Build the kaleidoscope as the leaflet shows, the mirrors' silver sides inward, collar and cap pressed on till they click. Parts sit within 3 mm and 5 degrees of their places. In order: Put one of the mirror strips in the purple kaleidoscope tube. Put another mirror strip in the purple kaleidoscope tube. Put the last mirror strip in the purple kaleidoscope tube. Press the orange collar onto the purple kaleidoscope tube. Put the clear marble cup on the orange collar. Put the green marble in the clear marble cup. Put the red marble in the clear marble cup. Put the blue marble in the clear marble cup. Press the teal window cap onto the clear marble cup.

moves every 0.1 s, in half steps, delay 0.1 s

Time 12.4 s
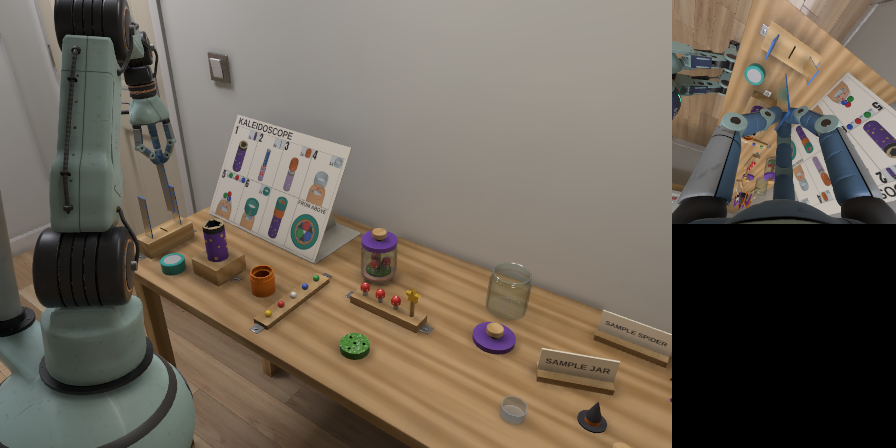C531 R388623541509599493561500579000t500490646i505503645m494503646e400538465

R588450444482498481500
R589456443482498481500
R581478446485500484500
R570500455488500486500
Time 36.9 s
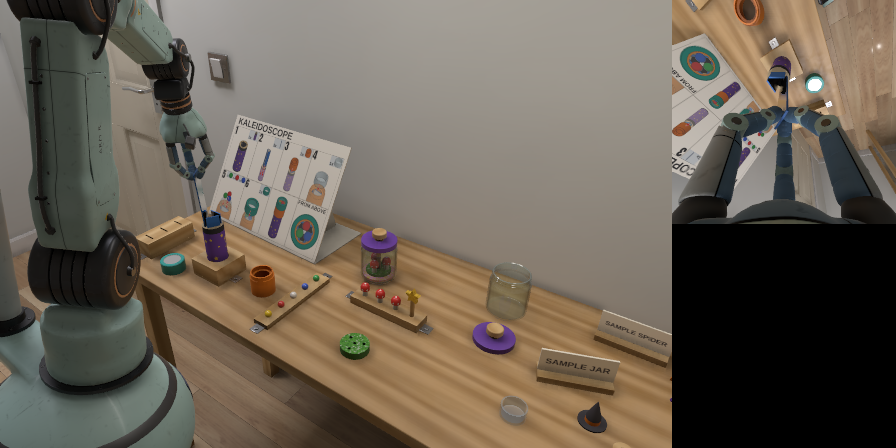C531 R416620509503599511401502511000t500490646i506503646m495503646e411520423

R503516521486502501500
R502510513
hold
hold
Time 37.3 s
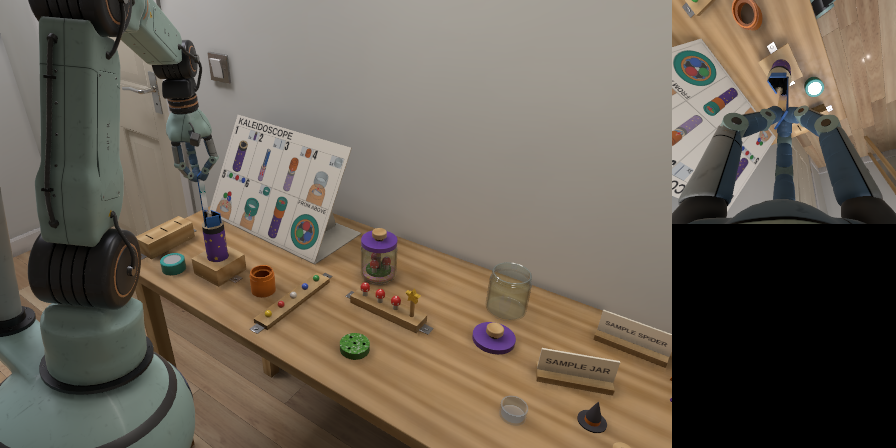C531 R417623513503600503401502512000t500490646i506503646m495503646e412522434

hold
R500528500
R500558500
R500578500
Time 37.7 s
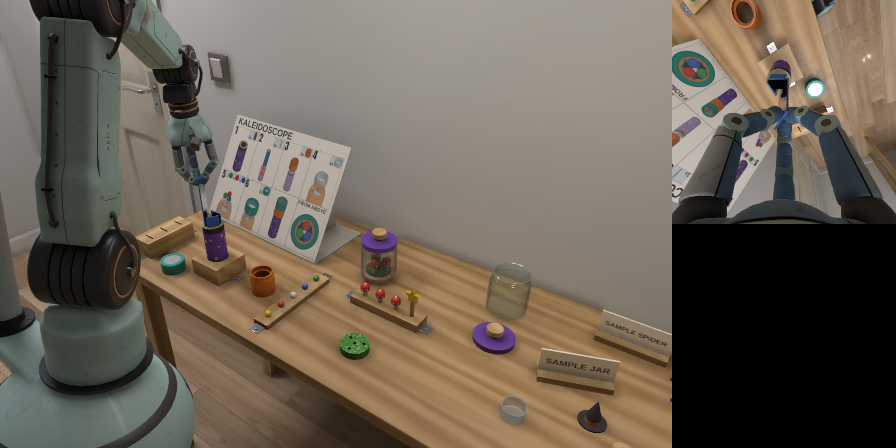C531 R416627513503600503401502512000t500490646i506503646m495503646e412523434

R500586500
R500576500
R500562497
R500542497
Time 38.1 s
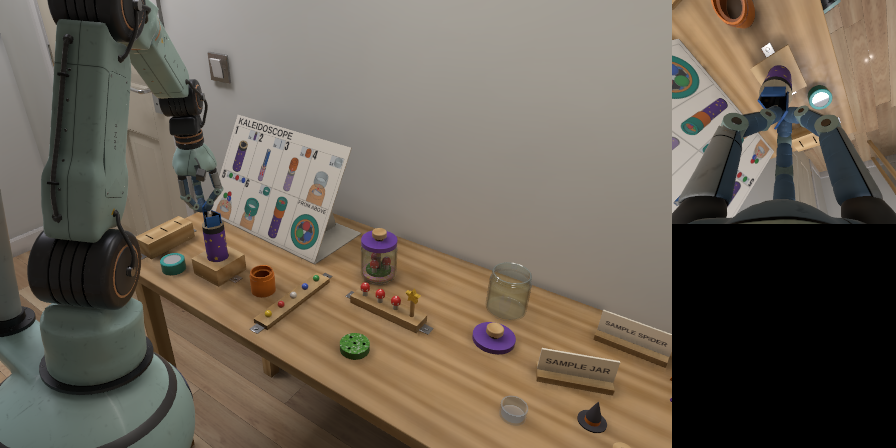C531 R417644513503600503401502512000t500490646i506503646m495503646e413526443

R500526500500500500500
hold
hold
R500500500
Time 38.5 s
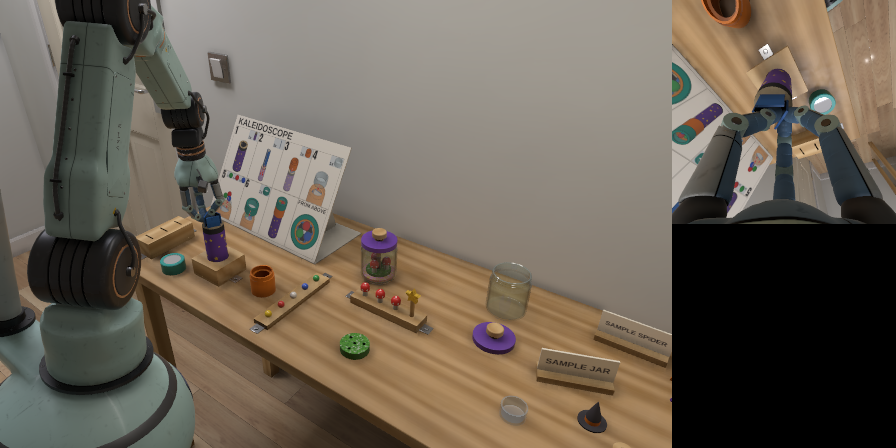C531 R417649513503600503401502512000t500490646i506503646m495503646e413528447

hold
Rt500512494i485492490m515491490
Rt500504498i495497497m505497497
Rt500499500i501500500m499500500
Rt500497500i503501500m497501500
Rt500495500i504502500m496502500
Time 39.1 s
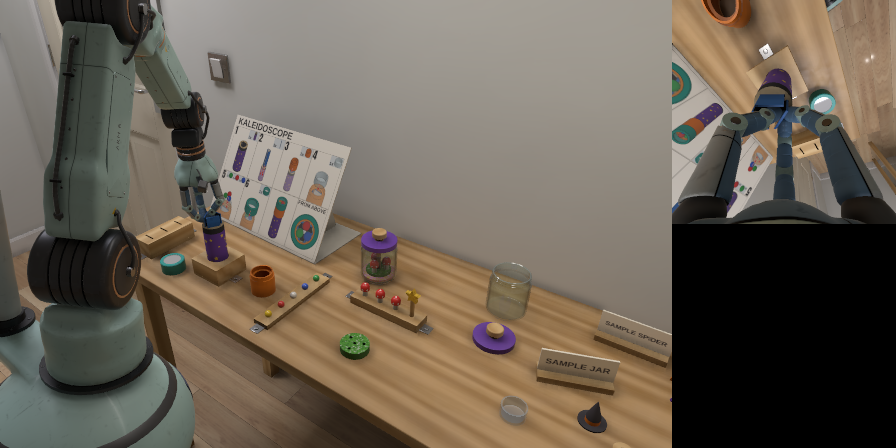C531 R417649513503600503401502512002t500488647i508504647m494504647e413528447

Rt500492500i507504500m491504500
Rt500494500m491504500
Rt500498500m494503500
R500496500t500501500
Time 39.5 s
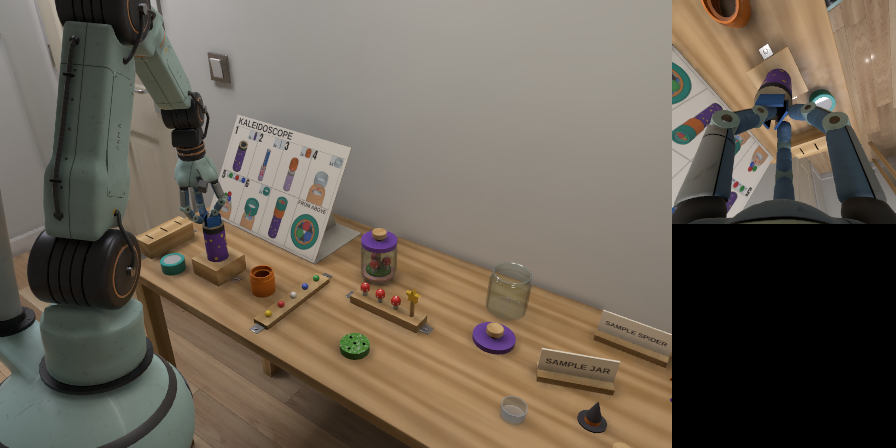C531 R417649513503600503401502512017t500481647i514508646m486508646e413528447

R500476500
R500458500
R499470499
R500488500
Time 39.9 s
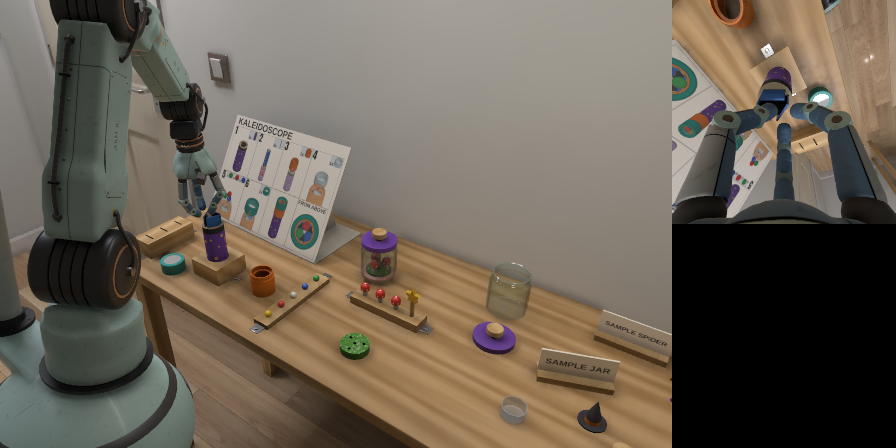C531 R417643513503600503401502512018t500482647i515508647m485509646e413526444

hold
hold
hold
R519494488t500494500i505503500m495503500
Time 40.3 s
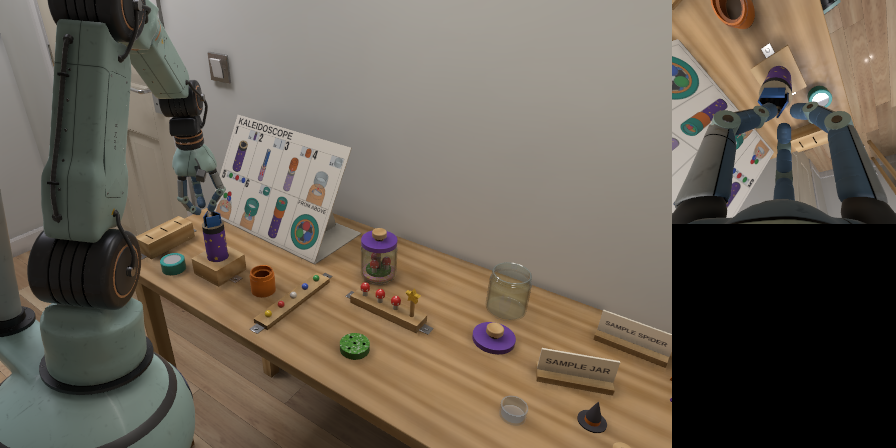C531 R417643513503600503401502512018t500482647i515508647m485509646e413526443

R544486475t500482500i516509500m484509500
R569476460499500501500t500473500i524514500m476514500
R587472449
R596478444499500501500
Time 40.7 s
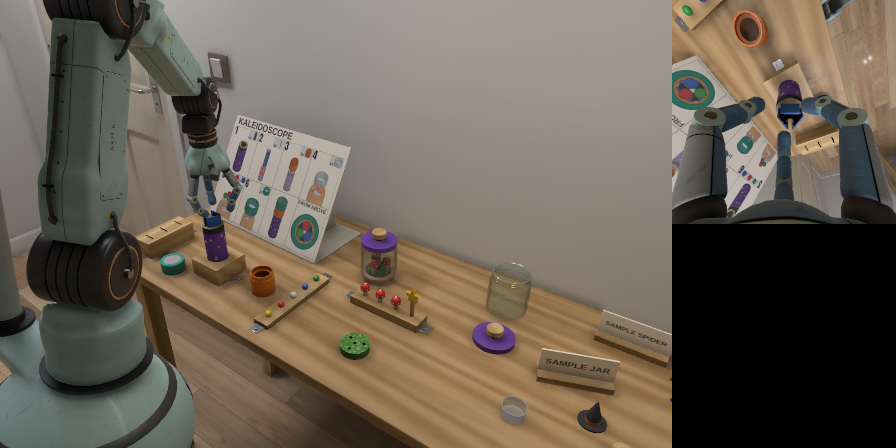C531 R427639506502600502401501512057t500462647i531518647m469518647e414524438

R598492442497500500500
R584534452497500500500m498501500
R562574464497500500500
R534598480497500500500
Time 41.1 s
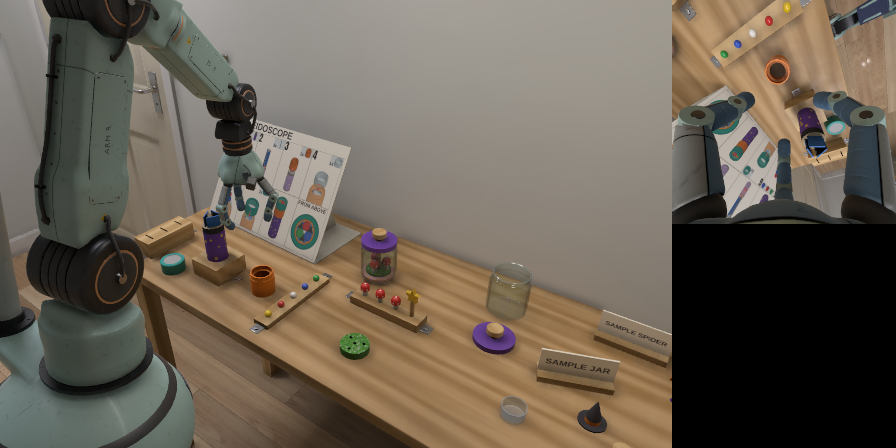C531 R446642495500600502401500512075t500455647i539523647m461523646e417523433

R512598492497500500500
R501578499
R500552500
R500526500
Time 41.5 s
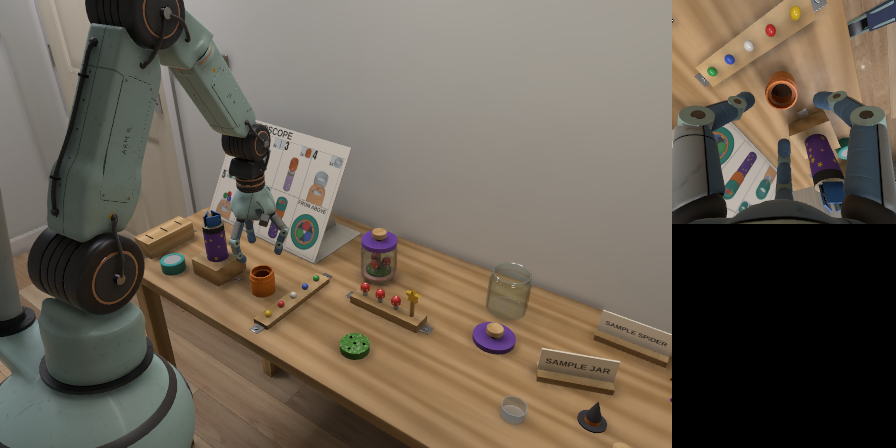C531 R449660493500600500401500512075t500455647i539523647m461523646e425529445

hold
hold
R500500500
hold
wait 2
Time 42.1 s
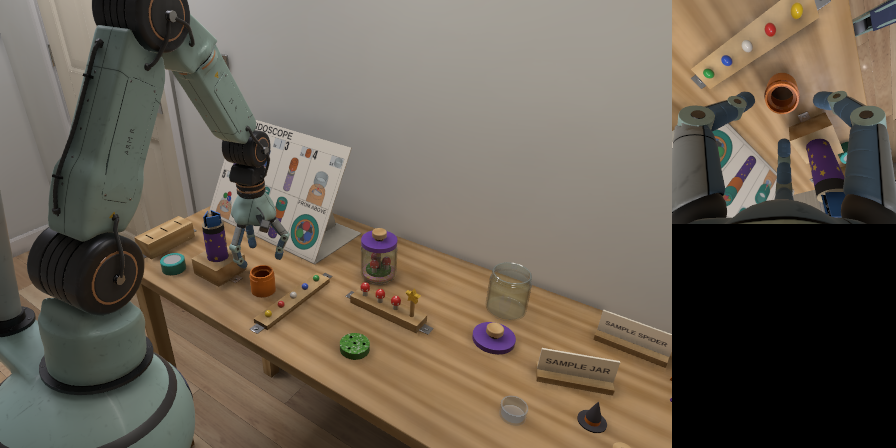C531 R449663493500600500401500512075t500455647i539523647m461523646e426530447

R503524500
R504546501
R503558503
R501558501
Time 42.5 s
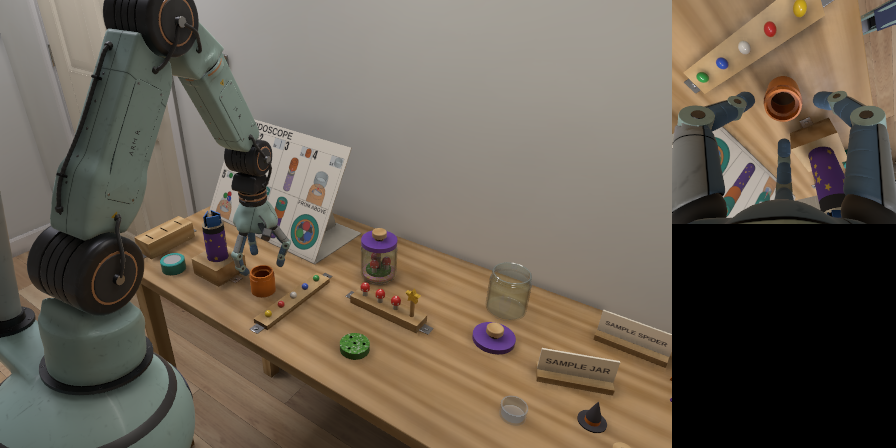C531 R450669493500600500401500512075t500455647i539523647m461523646e428533451

R500550500
R500536500
R500520500
R500508500
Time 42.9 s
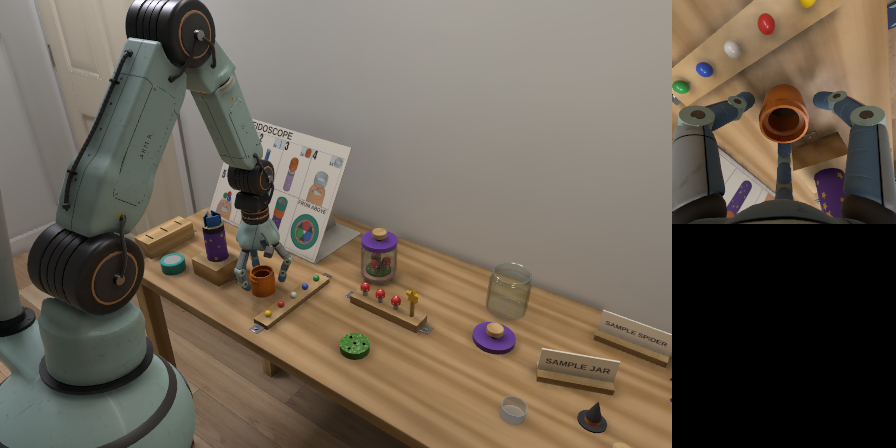C531 R450679494500600500401500512075t500455647i539523647m461523646e432539458

hold
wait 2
Rt500505500i496498500m504497500
hold
Rt500505500i496498500
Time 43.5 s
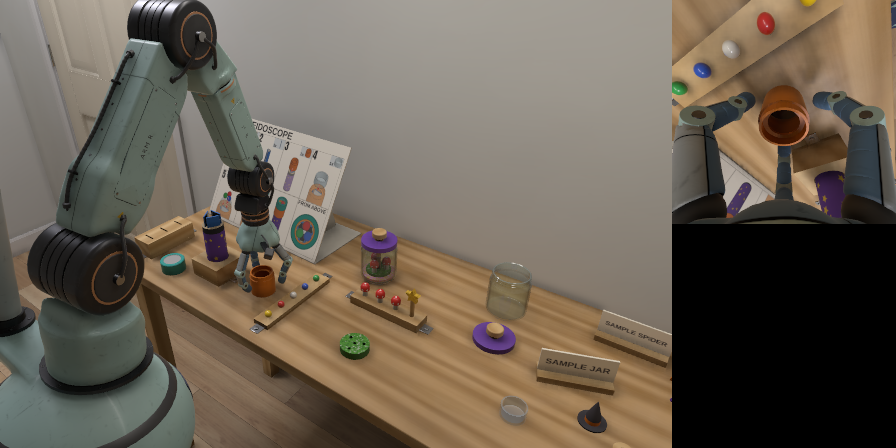C531 R450679494500600500401500512071t500457647i538522647m462522647e432539459

Rt500505500i496498500m504498500
Rt500505500i496497500m504498500
Rt500505500i496497500m504498500
Rt500505500i495497500m504498500
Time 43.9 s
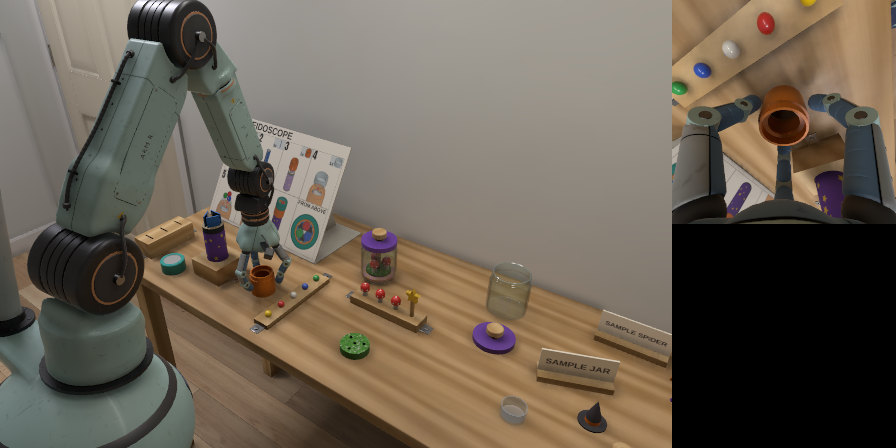C531 R450679494500600500401500512060t500463647i534519647m466519647e432539459

Rt500505500i495498500m504498500
Rt500505500i495498500m504498500
Rt500502500i498499500m501499500
Rt500515495i481489493m519489493
Rt500528487i466479480m535480481
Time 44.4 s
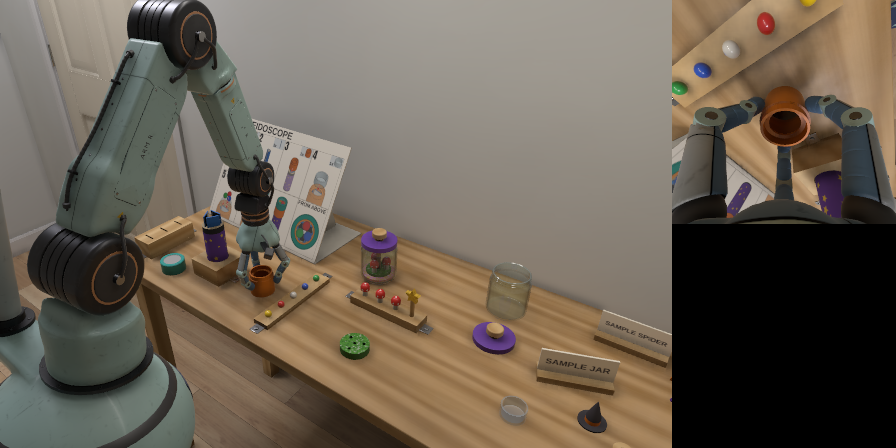C531 R450679494500600500401500512054t500467647i530518647m469518647e432539459

Rt500537479i456474468m544475469
Rt500536480i457475469m543476470
R500486500t500534481m542476471
R500460500t500533482
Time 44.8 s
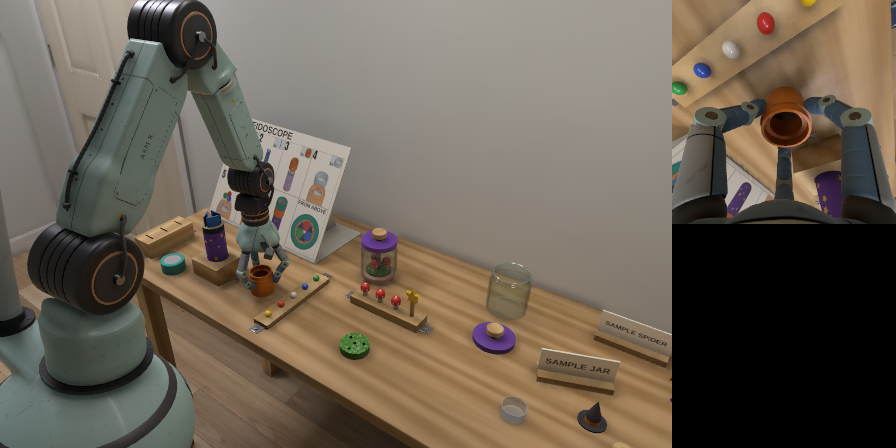C531 R450679494500600500401500512049t500470645i529518646m471517646e432539459

R496432502i457474469m542475471
R489406506
R478392515
R467390522
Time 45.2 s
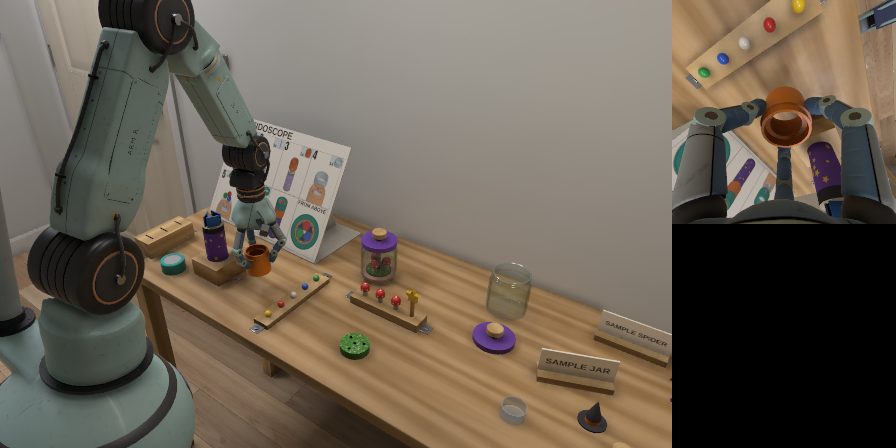C531 R448662495500600500401500512049t500470645i529518646m471517646e427532449

R453392531
R442402537
R434408546
R429414549
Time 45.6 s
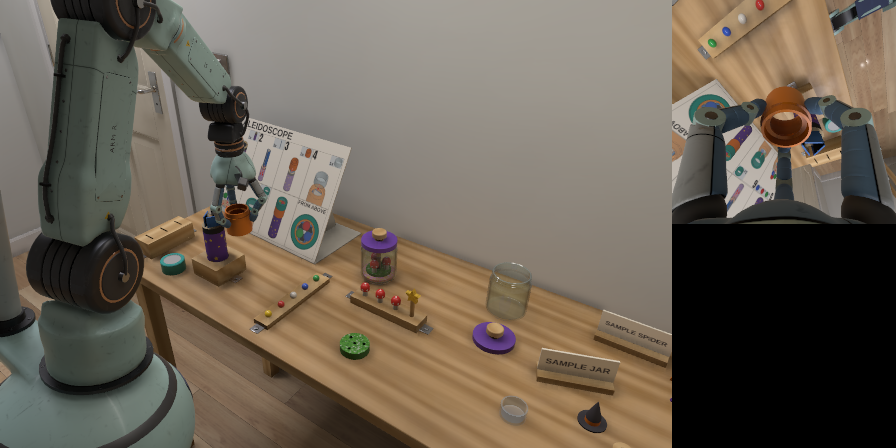C531 R437640502501600500401501512049t500470645i529518646m471517646e418524437

R429442546
R434488543
R451524534
R475540518
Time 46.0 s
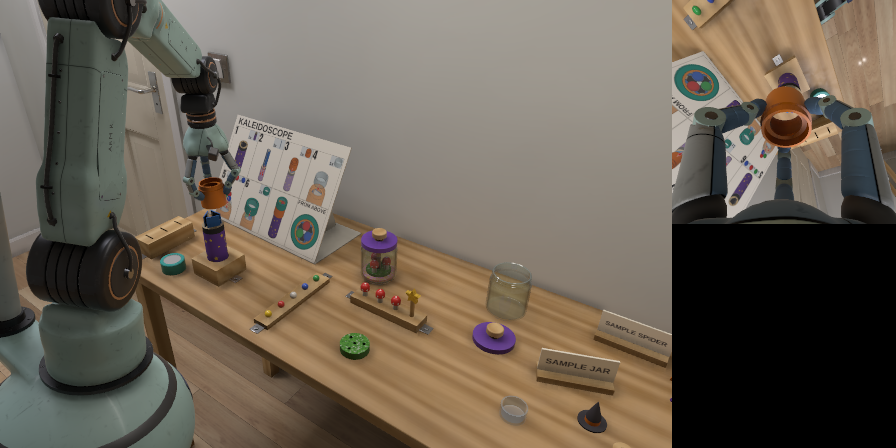C531 R423631511500600500401501512049t500470645i529518646m471517646e414524437

R495534503
R501518499t500533483m543476471
hold
hold
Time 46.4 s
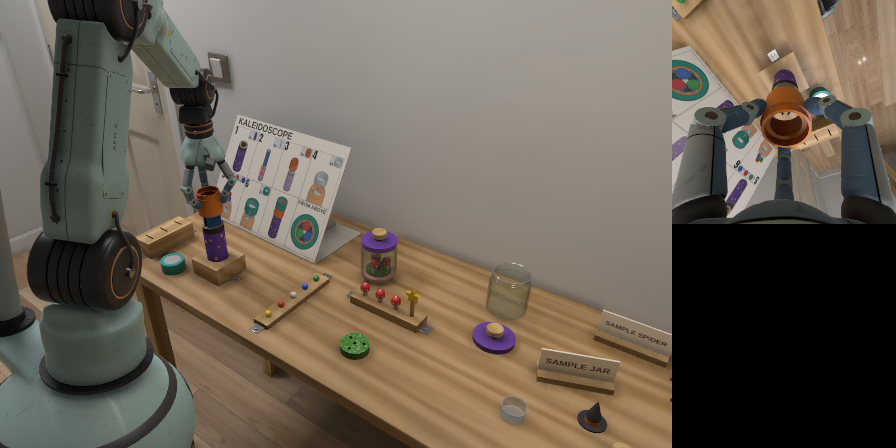C531 R421637512500600500401500512049t500470645i529518646m471517646e414525442

R500500500
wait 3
R500514500500500503500
R500530503
R500534503
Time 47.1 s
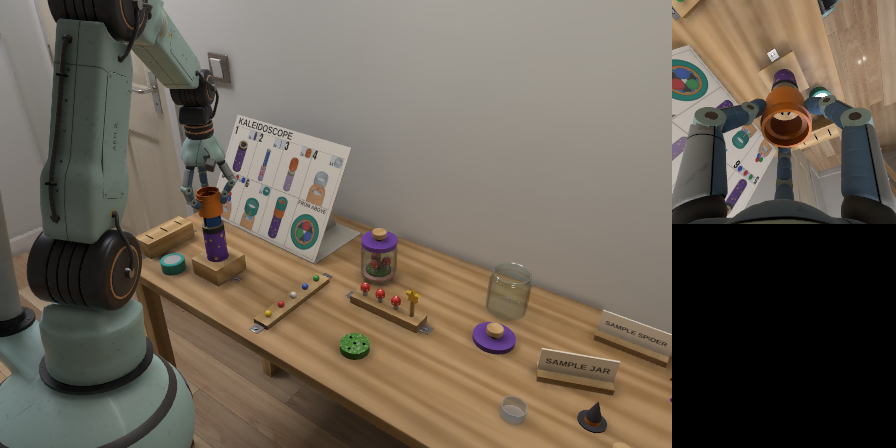C531 R421638512499600500401499512049t500470645i529518646m471518646e414526442

R500528500
R499518499
R499510499
R500508500
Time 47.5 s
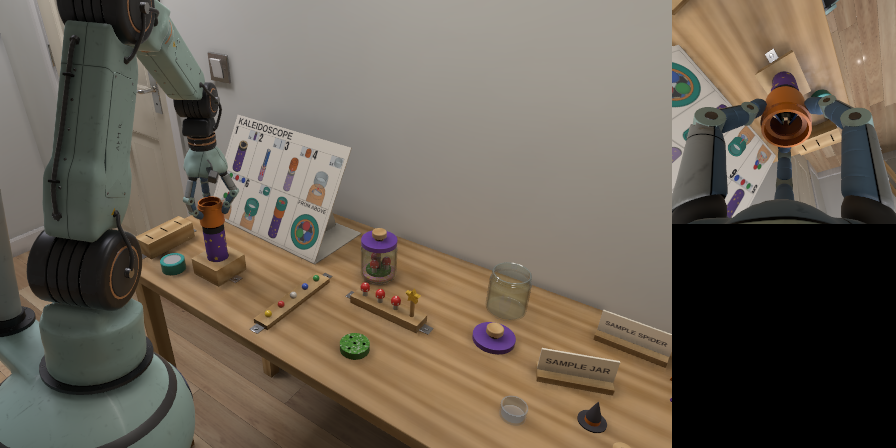C531 R421644513499600500401499512049t500470645i529518646m471518646e415527446

R500510500
R500512500
R500510500
R500506500
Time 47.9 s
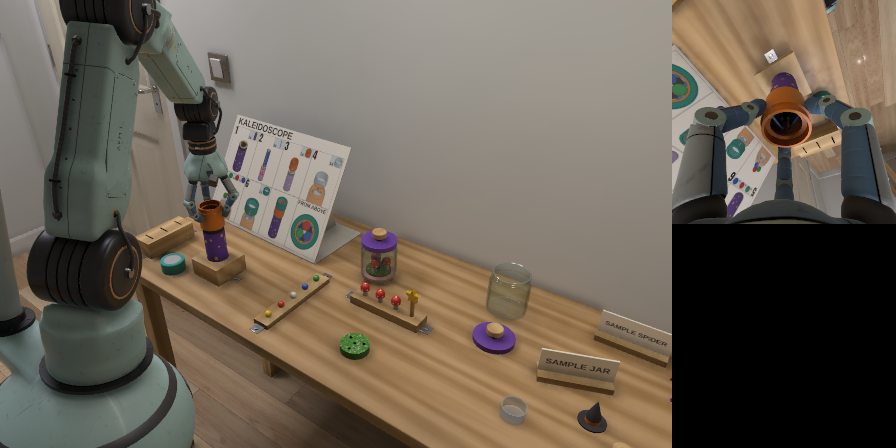C531 R421646513499600500401499512049t500470645i529518646m471518646e415528447

Rm543477470
hold
hold
R500508500
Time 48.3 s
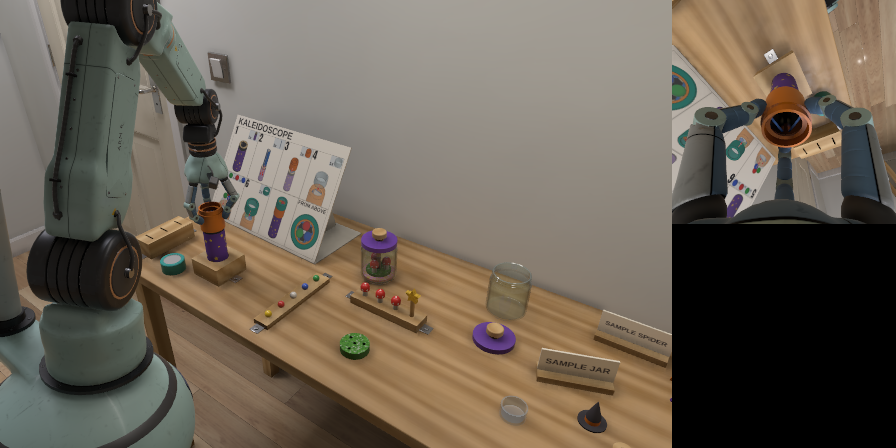C531 R421647513499600500401499512049t500470645i529517646m471518646e415528447

R500516500
R500520500
R500526500
R500534500t500534482i457475470m541475472
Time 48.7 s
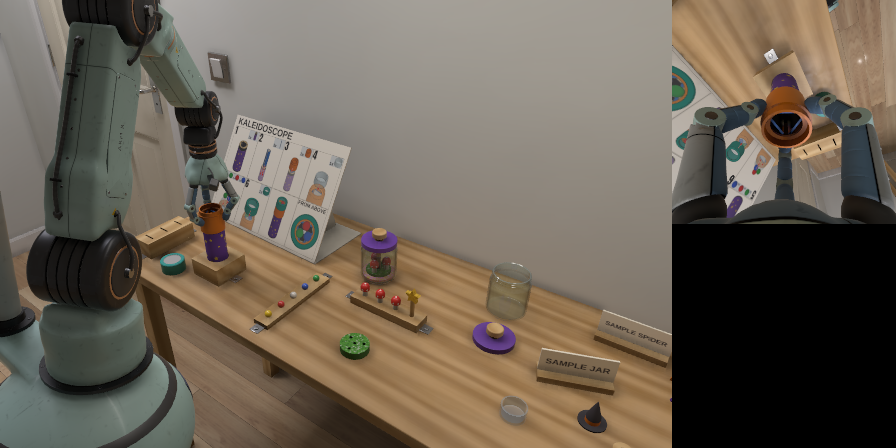C531 R421649513499600500401499512049t500470645i529517646m472518645e415529448

R499538499
R500538497
hold
Rt500533483i457475472
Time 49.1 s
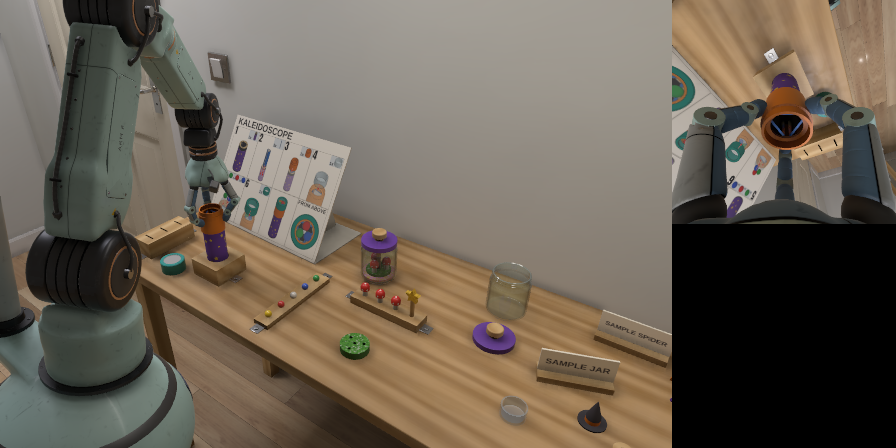C531 R421649513499600501401499512049t500471645i530518645m472518645e415529449

hold
hold
hold
R499522499
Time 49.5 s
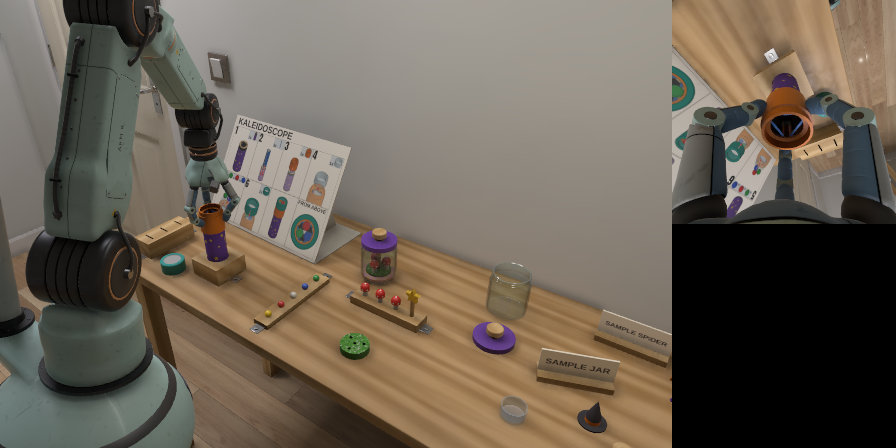C531 R421649513499600501401499512049t500471644i530518645m472518645e415529449

R499506499
R499496499
R500488497499500501500
R501486499
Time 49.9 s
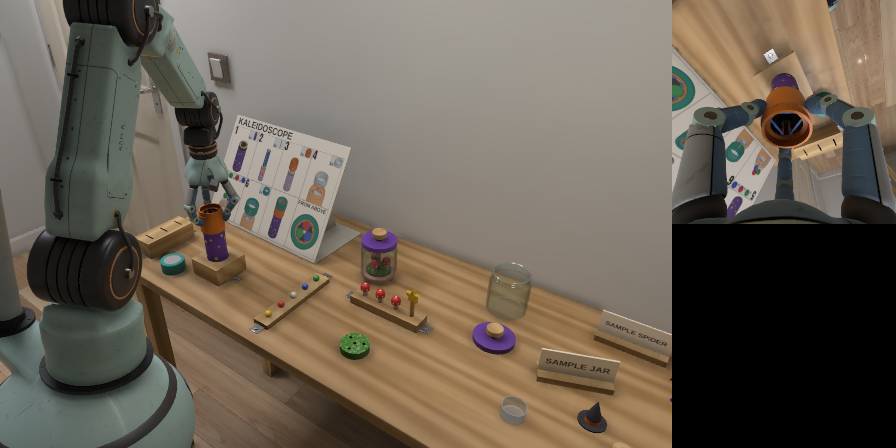C531 R421649513499600500401499512049t500470645i530517645m472518645e415529448

hold
R500496500
hold
hold
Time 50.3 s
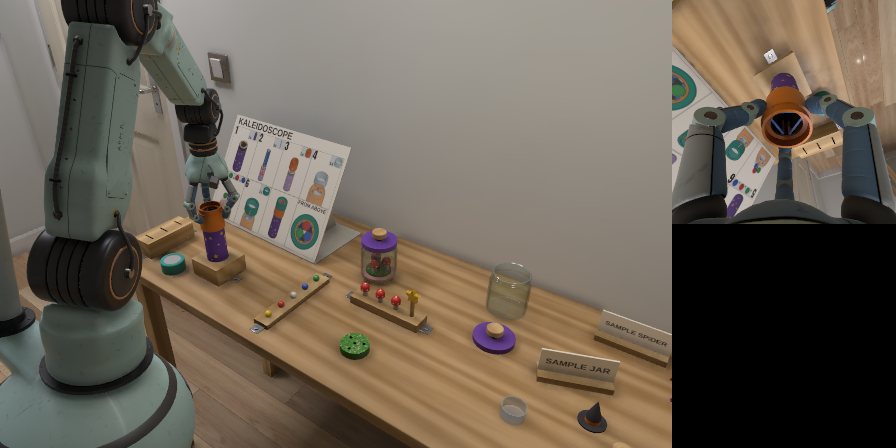C531 R421647513498600500401498512049t500470645i530518645m472518645e415528447

hold
hold
hold
R500506500
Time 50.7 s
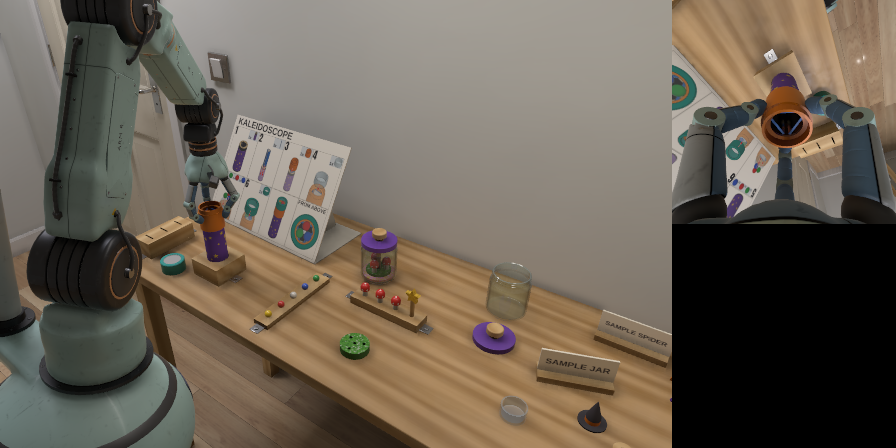C531 R421647513498600500401498512049t500470645i530518645m472518645e415528447

R500510500
R500510500
R500506500
hold
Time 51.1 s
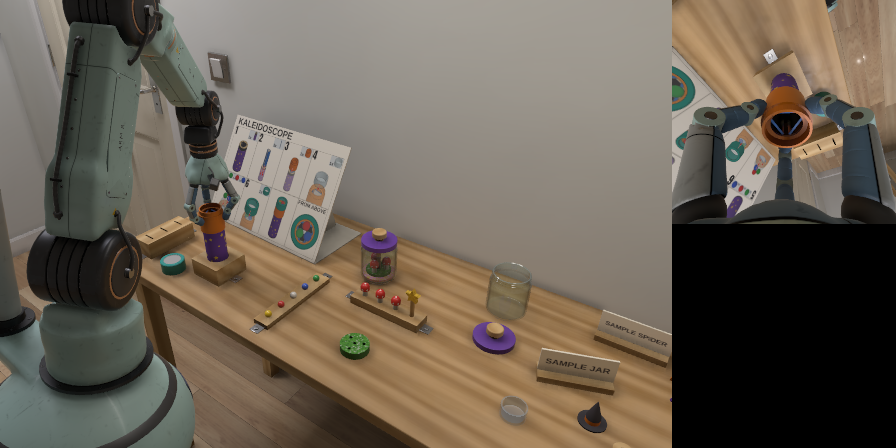C531 R421648513498600500401498512049t500470645i530517645m472518645e415529448

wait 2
Rt500518493i475486490m523486490
Rt500499500i499500500m501500500
Rt500498500i502501500m499501500
Rt500496500i503502500m497502500
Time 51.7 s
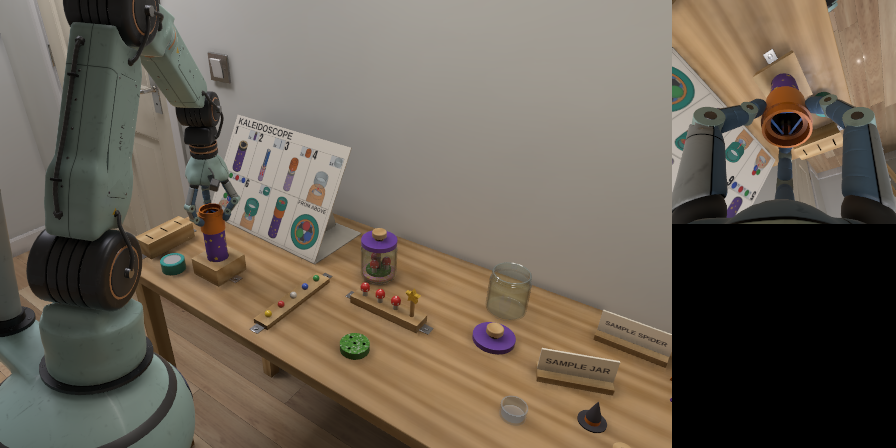C531 R421649513498600500401498512051t500469645i530518646m471519645e415529448

Rt500492500i505503500m495502500
Rt500490501i506503501m493502501
Rt500493501i503502501m495501501
hold
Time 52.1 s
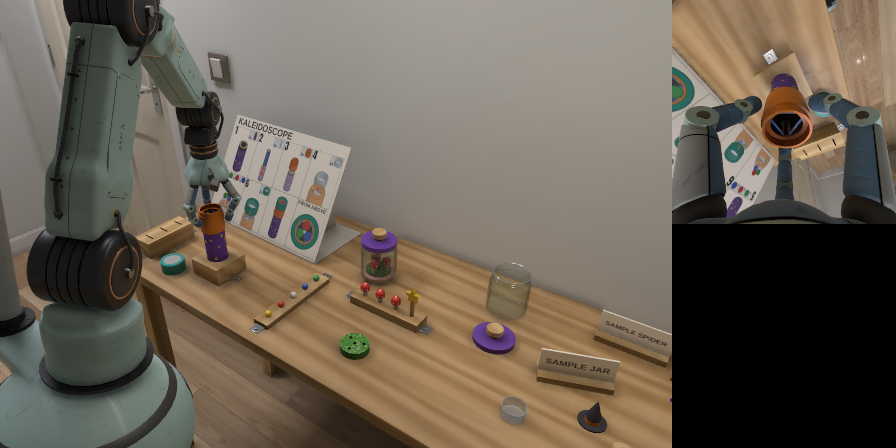C531 R421649513498600500401498512063t500461645i535521646m466521646e415529448

hold
hold
R500474500t500503500i496497499m504497499
R503446497t500513497i483490495m517490495
R520428483t500504500i494496499m506496499
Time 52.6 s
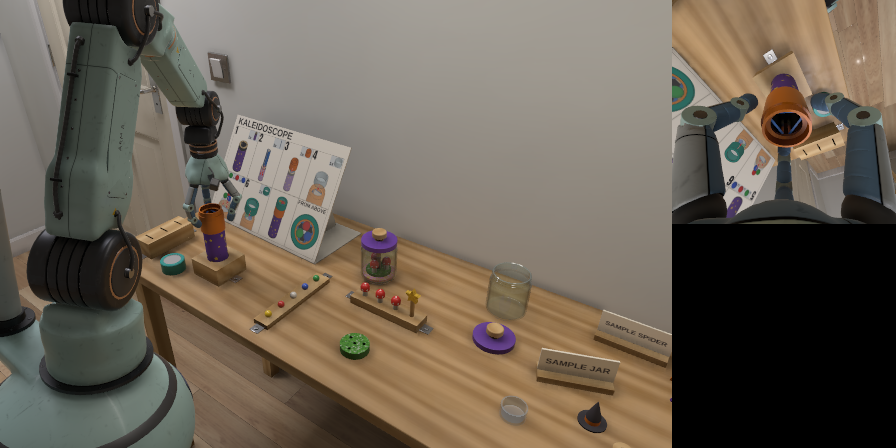C531 R421647513498600500401498512067t500459646i536521647m464521646e415528447

R544430467t500515496i481489494m518489494
R572458449500504500500t500495502i507504503m493504503
R591492434500506500500
R600508428499506499500i512507503
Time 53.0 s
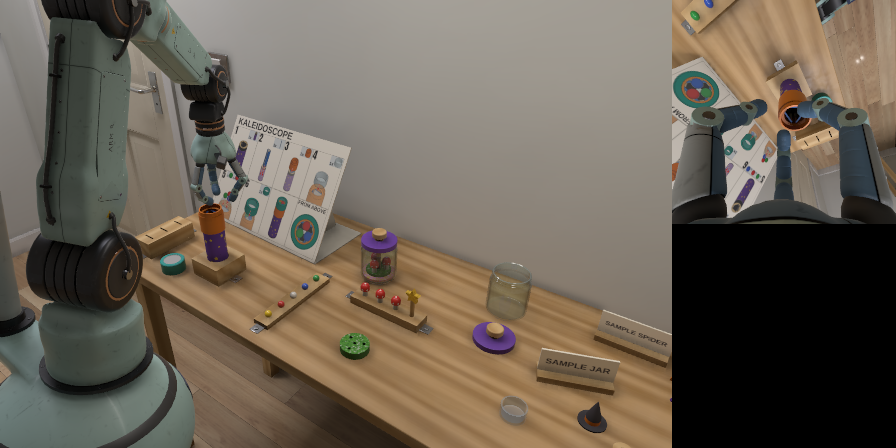C531 R430634506498600500401498513036t500471644i521512643m478512643e415523435

R602512425499508499500
R599512425499510499500
R599512425499512499500
R601510427499512499500
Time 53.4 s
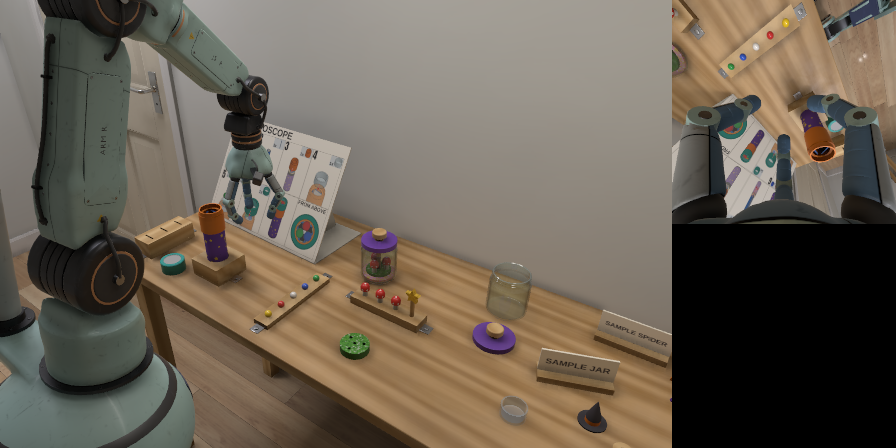C531 R451636490498600500402497518060t500462647i533519646m467519647e417522429

R601510427499512499500
R600512428498512496500
R601512427498512496500
R600512428499510499500
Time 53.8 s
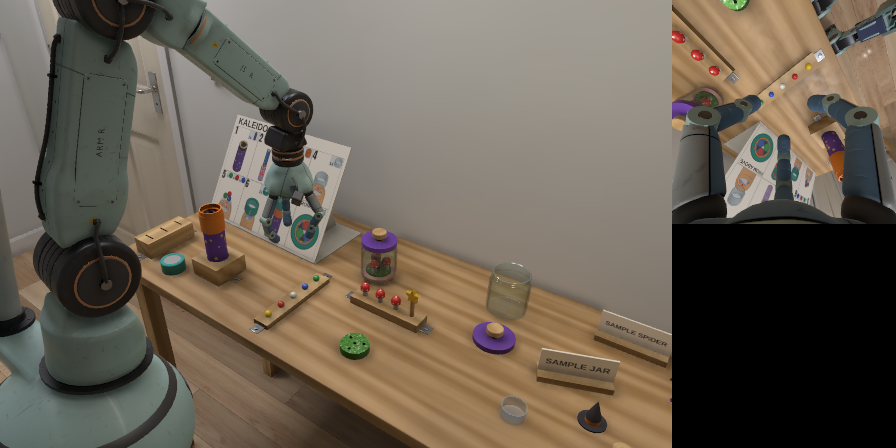C531 R473638474498600501404498527060t500462647i533519646m467519647e422523429

R601512427499510499500
R602512428497512497500
R601512427497512497500
R601512427500512497500
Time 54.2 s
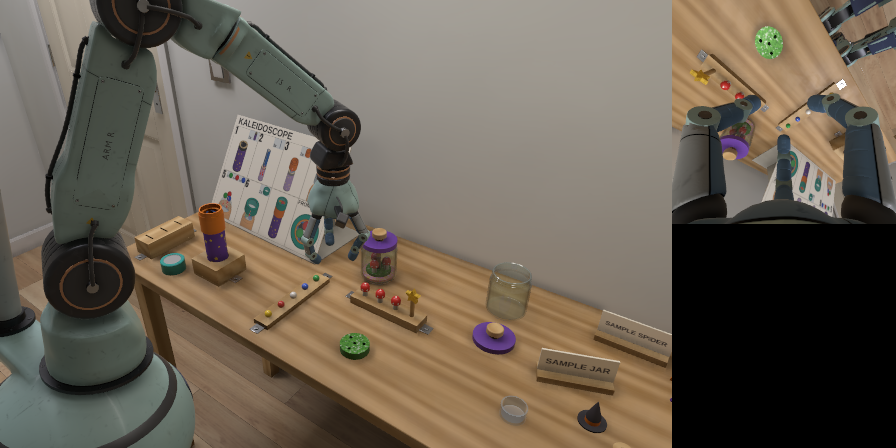C531 R494640458498600500406498535060t500462647i533519646m467519647e432526429

R604512427500512497500
R604512427499512499500
R601512427499512499500
R602512425500512497500
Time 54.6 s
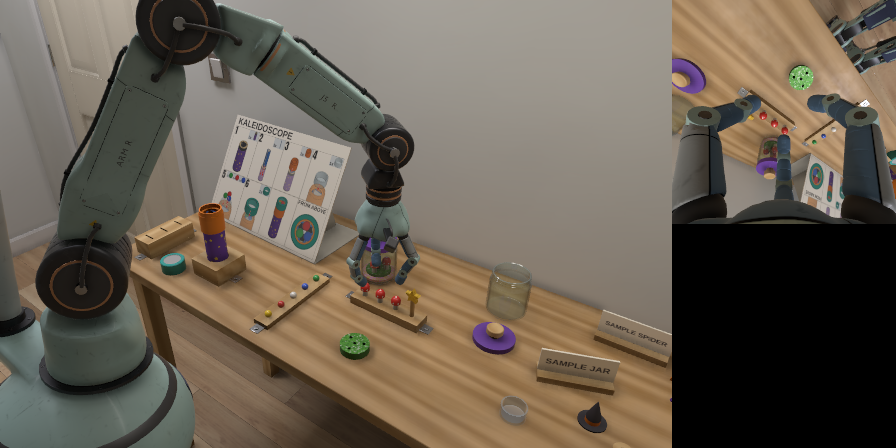C531 R516642442498600500410498543060t500462647i533519646m467519647e446531427

R600512428500512497500
R601512427499512499500
R601514427499512499500
R600516428497510497500
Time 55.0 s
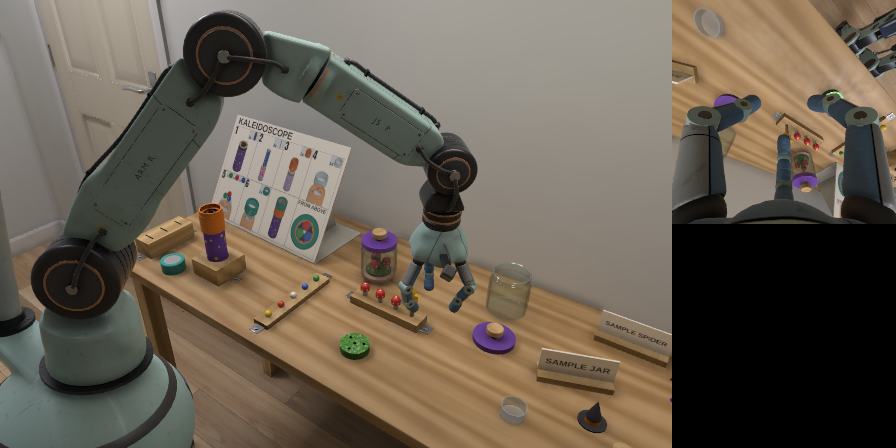C531 R537644425498600501414498551060t500462647i533519646m467519647e462541422

R601520427498510496500
R594538431500510497500
R582560442
R560582457499504499500
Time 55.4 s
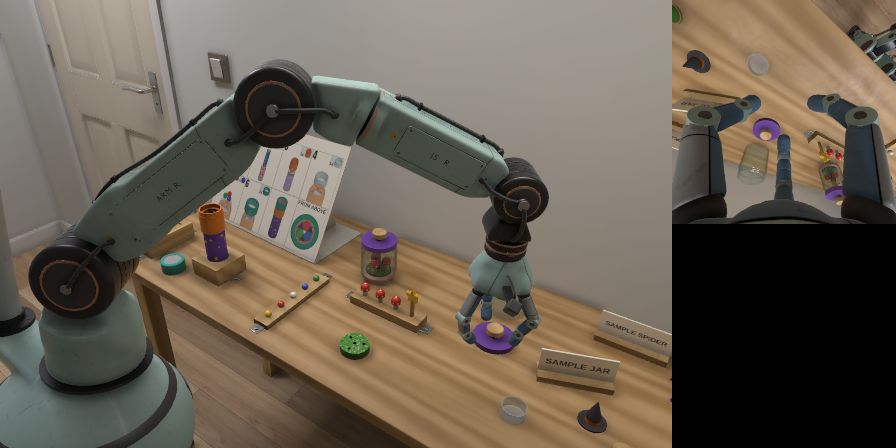C531 R558649410499600500418499558060t500462647i533519646m467519647e478557414

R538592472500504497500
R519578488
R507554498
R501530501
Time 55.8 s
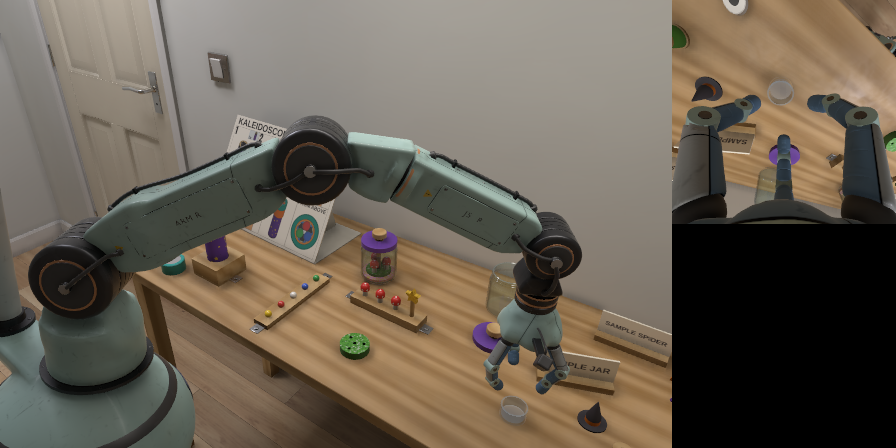C531 R568666402499600500420499559060t500462647i533519646m467519647e487573410

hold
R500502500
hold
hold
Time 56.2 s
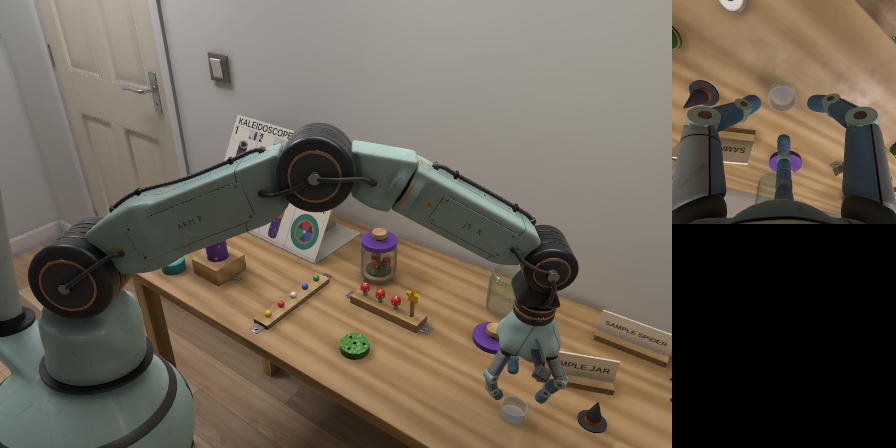C531 R568670402500600500420500559060t500462647i533519646m467519647e488574410

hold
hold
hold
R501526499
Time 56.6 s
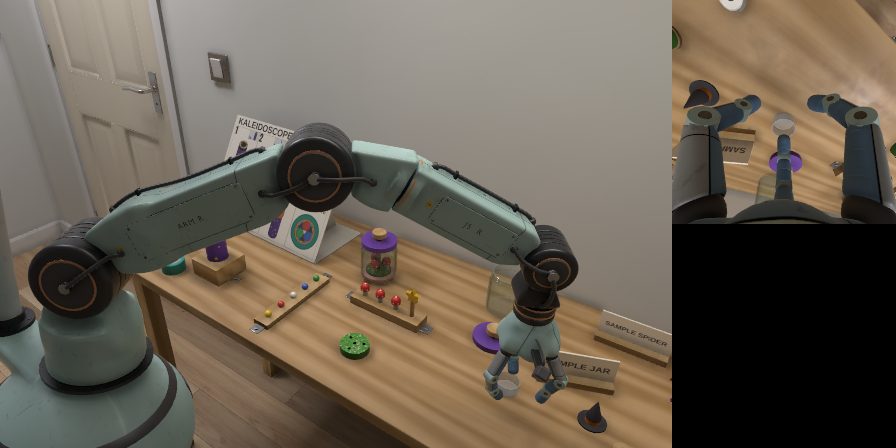C531 R568670402500600500420500559060t500462647i533519646m467519647e488574410

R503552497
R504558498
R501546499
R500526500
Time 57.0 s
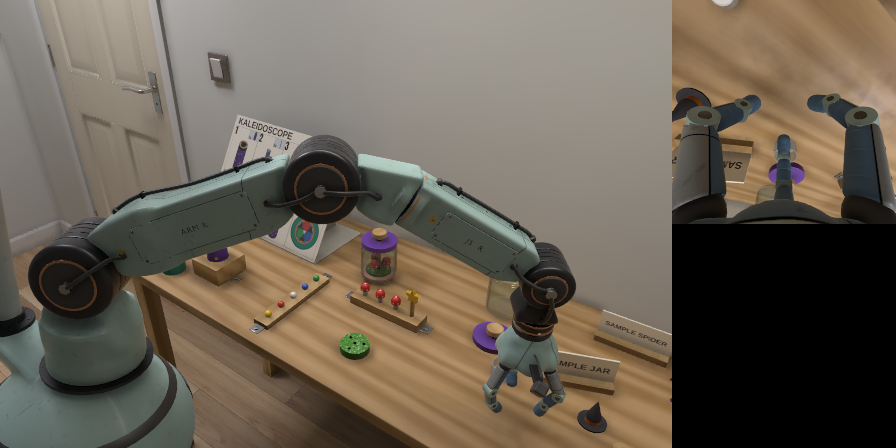C531 R569678402500600500420500559060t500462647i533519646m467519647e490580409

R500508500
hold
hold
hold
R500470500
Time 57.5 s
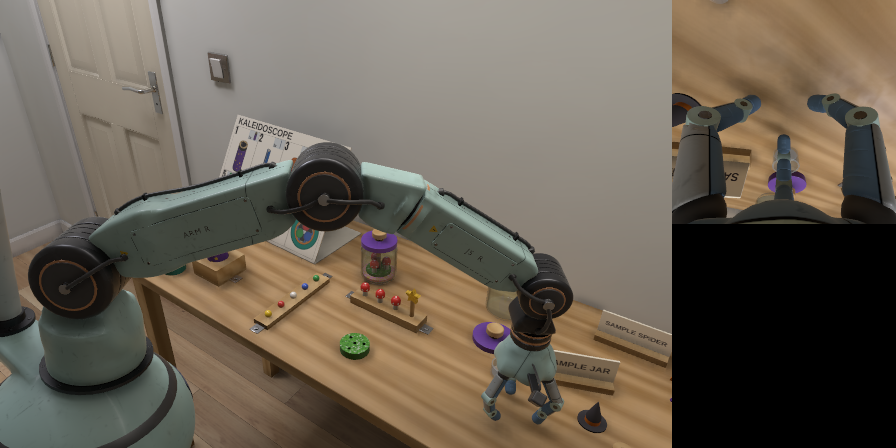C531 R569682402500600500420500559060t500462647i533519646m467519647e491581409

R500438506500506500500
R503420535500530500500
R505422572499556501500
R507448600499572501500
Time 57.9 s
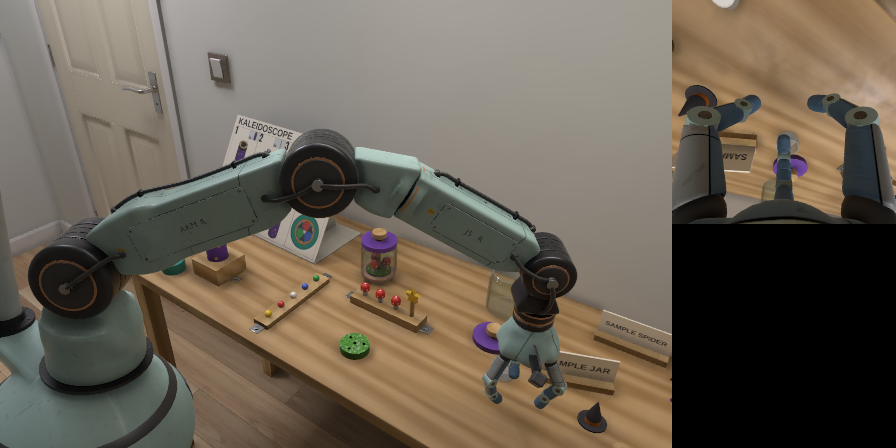C531 R569671405501600500425500567060t500462647i533519646m467519647e489576411

R507484606500572500500
R504520573500550500500
R502538534500526500500
R502530510
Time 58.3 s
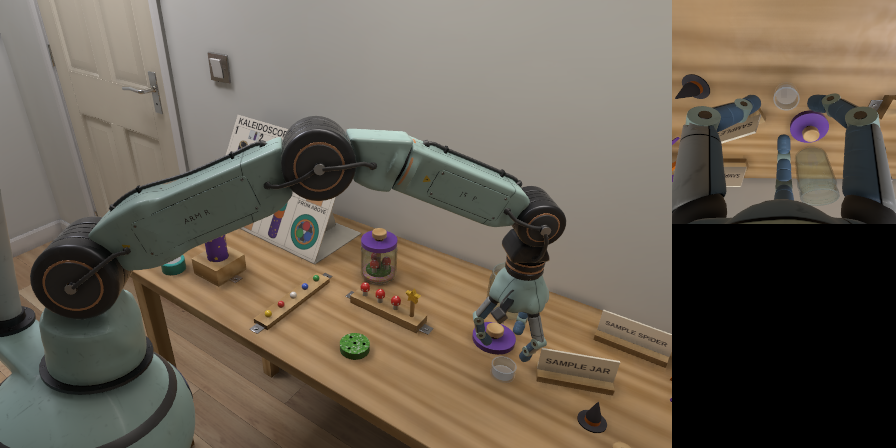C531 R570666424500600500464501593060t500462647i533519646m467519647e488576420

R501510501
R500502500501502501500
hold
R500500500500500500500
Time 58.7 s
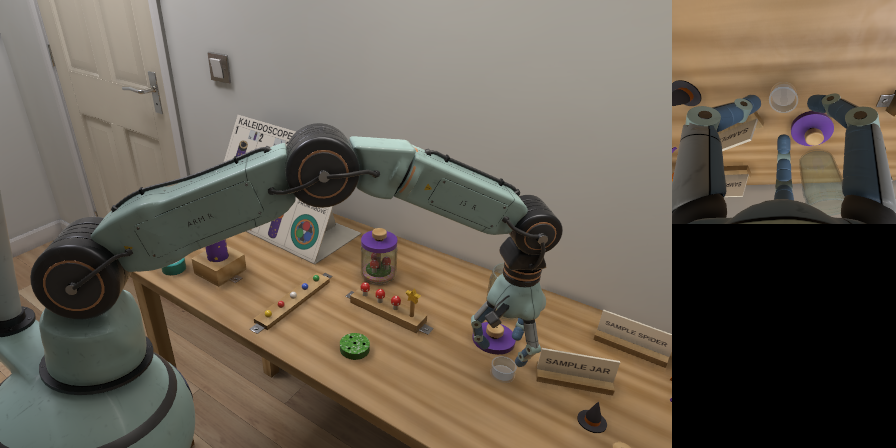C531 R570670426500600500468500595060t500462647i533519646m467519647e489579421

hold
R499500499
hold
R501504499
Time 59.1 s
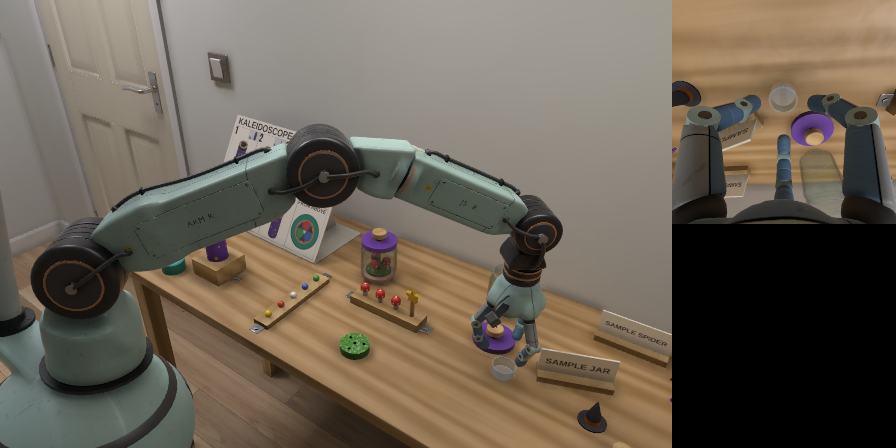C531 R570670426500600500468500595060t500462647i533519646m467519647e489579421

R501526499
R501550499
R500556500
R500546500
